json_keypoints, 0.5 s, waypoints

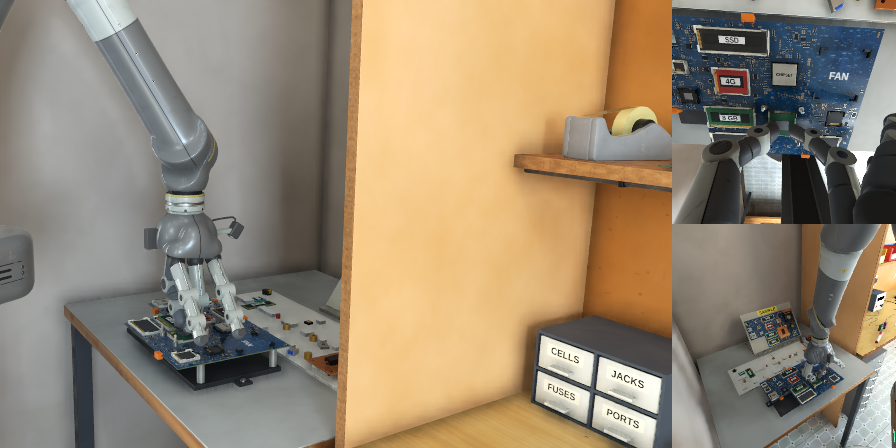R 403 -131 79, 0 0 -100, -50 -87 0, 11, tips 0 -18 176, 30 125 157, 0 16 178, -30 125 157. Base. Camera -464 -777 437, 90 40 -18, 41 -91 4
{"arm": {"points": [403.6, -131.4, 199.0, 411.1, -117.9, 79.0, 395.6, -144.9, 79.0], "thumb": [0.0, -18.4, 175.9], "index": [30.3, 124.7, 156.9], "middle": [0.0, 16.0, 178.1], "ring": [-30.3, 124.8, 156.7]}, "base": [0.0, 0.0, 0.000]}

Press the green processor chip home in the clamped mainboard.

{"arm": {"points": [403.8, -130.7, 183.7, 408.5, -122.0, 63.7, 398.5, -139.3, 63.7], "thumb": [0.0, -10.8, 176.0], "index": [30.3, 124.7, 157.5], "middle": [0.0, 7.6, 178.2], "ring": [-30.3, 124.1, 156.8]}, "base": [0.1, 0.0, 0.000]}
